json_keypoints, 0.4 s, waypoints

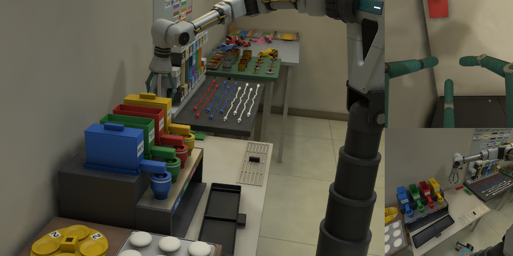R 573 -472 192, 10 -6 -99, -49 86 -10, 38, tips 0 -25 199, 22 13 199, -22 13 200. Base. Camera 765 1079 742, -20 -91 -37, -98 20 3
{"arm": {"points": [560.9, -465.2, 311.0, 587.1, -497.3, 194.7, 558.5, -447.3, 188.9], "thumb": [0.0, -25.5, 199.2], "index": [21.7, 12.9, 199.0], "middle": [-21.8, 12.7, 199.7]}, "base": [0.0, 0.0, 0.000]}

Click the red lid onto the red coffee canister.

{"arm": {"points": [524.1, -590.9, 206.9, 568.1, -616.9, 94.5, 520.7, -584.7, 83.6], "thumb": [0.0, -25.7, 199.3], "index": [22.1, 13.0, 199.1], "middle": [-22.3, 12.6, 199.8]}, "base": [-0.1, -0.1, 0.000]}
